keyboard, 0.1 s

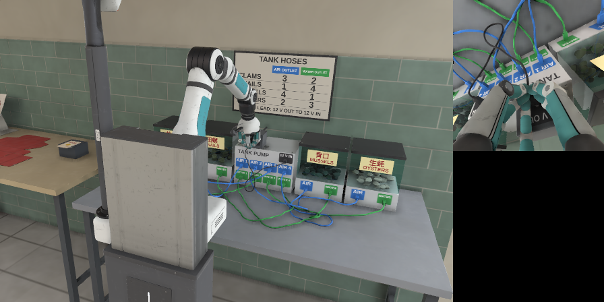R 120 523 1548, 11 95 29, 16 -31 94, 11, tips 0 -11 146, 10 -3 145, 12 10 146, -12 7 146, -5 -2 141. Base. Camera 751, 1 34 94, 100 -2 0

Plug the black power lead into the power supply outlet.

> r2 w1 i1 x11
